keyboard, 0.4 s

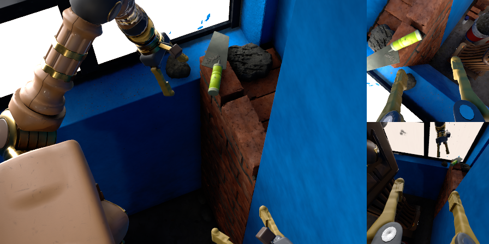R 80 1060 344, -49 42 76, 87 18 46, 100. L -62 1188 797, 44 88 -16, -33 0 -94, 98. Camera 1366, -3 88 48, 100 3 0

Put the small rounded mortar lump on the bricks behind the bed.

L> a16 f56 w69 q15
